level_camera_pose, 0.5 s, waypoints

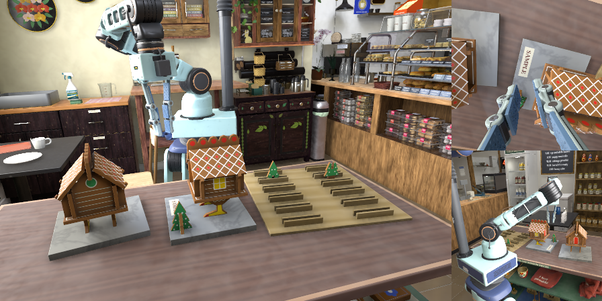R -171 175 753, 5 100 0, 72 -3 69, 22. Base. Camera 427, -1 31 95, 100 4 0
R457544438505600500572497569022 B500500500

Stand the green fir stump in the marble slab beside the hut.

R502551459510600502541494591022
